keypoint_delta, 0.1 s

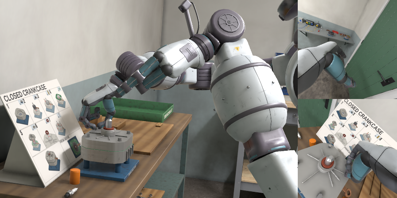R -159 399 1606, 1 100 0, -99 1 -16, 0, tips 22 45 133, 28 68 135, 9 56 79. L -34 148 998, -78 61 14, 14 -4 99, 68, tips 21 2 153, 21 -118 155, 9 -54 93. Base. Camera 1380, 1 17 99, 100 -7 0

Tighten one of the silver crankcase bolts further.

R503501498497500495497500505t506516492i502486492m500499501 L500500499499501496501500505t500499500i500500500m500500500 B500500500
